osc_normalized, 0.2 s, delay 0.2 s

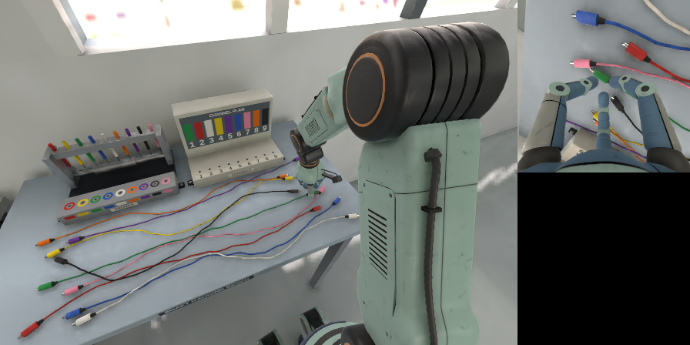R 403 -192 45, 0 -25 -97, 4 97 -25, 20, tips 0 -18 147, 16 9 147, -15 9 146. Base. Camera 47 177 631, 62 -29 -73, -42 -91 0

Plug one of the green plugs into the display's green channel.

[-0.001, -0.010, -0.057, 0.007, 0.007, -0.006, 0.71, 0.000, 0.000, 0.000, 0.000, 0.000, 0.000, 0.000, 0.000, 0.000, 0.000, 0.000, 0.000]
